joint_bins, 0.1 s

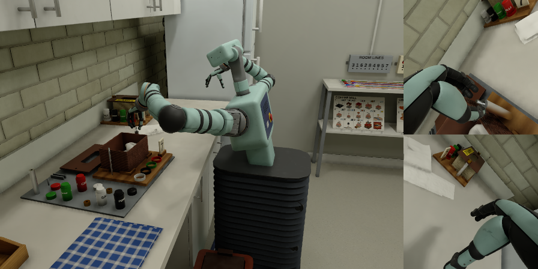R joints -30 83 88 133 137 -111 70, 326 -392 193, 0 0 -100, 100 0 0, 81, tips 13 -10 103, 18 89 104, 3 90 105. L joints 107 93 -73 124 103 -73 68, 519 235 147, 6 -1 -100, -97 25 -6, 24, tips 13 -21 104, 20 -58 105, 6 -57 105. Torso joints 146. Base. Camera -150 1392 640, 28 -88 -38, -95 -30 -1

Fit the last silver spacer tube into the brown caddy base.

128 128 128 128 128 128 128 255 128 128 128 128 128 128 128 128 128 128 128 128 128 128 128 128 78 128 128 128 128 128 128 128 128 128 128 128 128 128
